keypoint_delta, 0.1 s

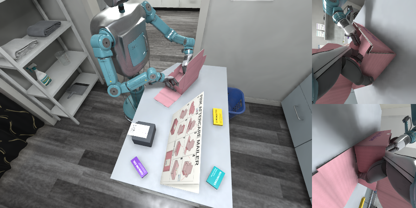R 85 814 720, 54 66 -51, 61 11 78, 0, tips 14 37 124, 20 50 125, 2 48 123. L 205 792 868, 41 85 -33, 61 1 79, 54, tips 14 -13 124, 21 -83 125, 5 -82 125. Base. Camera 833, -6 81 59, 100 8 0

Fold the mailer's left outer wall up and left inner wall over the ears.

R497512499499498498504499505t507534482i498476486m502491495 L516502498489497479506498510t499490499i499508500m500506500 B500500500
